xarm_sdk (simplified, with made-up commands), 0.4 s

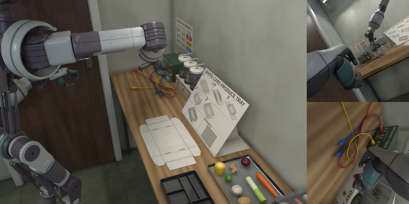R 760 -434 899, -1 -76 -65, 80 38 -46, 16, tips 24 33 134, 25 84 135, 9 54 93. L 476 109 928, 54 -46 -70, -54 46 -71, 16, tips 24 -32 133, 26 -84 135, 8 -54 93. Base. Camera -654 -1138 1730, 73 44 -53, 48 -87 -6
right.set_servo_cartesian([760.0, -433.8, 899.3, -144.6, 37.4, 138.9])
right.set_gripper_position(114)
right.move_thumb(23.9, 32.7, 134.0)
right.move_index(25.5, 83.9, 135.1)
right.move_middle(8.9, 54.2, 93.1)
left.set_servo_cartesian([476.1, 109.5, 928.1, -134.8, -0.3, -130.7])
left.set_gripper_position(115)
left.move_thumb(24.3, -32.5, 133.4)
left.move_index(25.9, -83.6, 135.3)
left.move_middle(8.5, -54.4, 92.5)
base.move(0.0, 0.0, 0.0)

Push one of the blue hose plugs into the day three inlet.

right.set_servo_cartesian([736.4, -415.1, 897.6, -152.6, 44.8, 108.3])
right.set_gripper_position(113)
right.move_thumb(24.0, 32.8, 133.9)
right.move_index(25.3, 84.0, 135.0)
right.move_middle(8.9, 54.3, 93.4)
left.set_servo_cartesian([476.0, 109.5, 927.8, -134.8, -0.3, -130.7])
left.move_thumb(24.4, -32.4, 133.4)
left.move_index(26.4, -83.2, 134.5)
left.move_middle(8.5, -54.2, 92.6)
base.move(0.1, -0.2, 0.0)
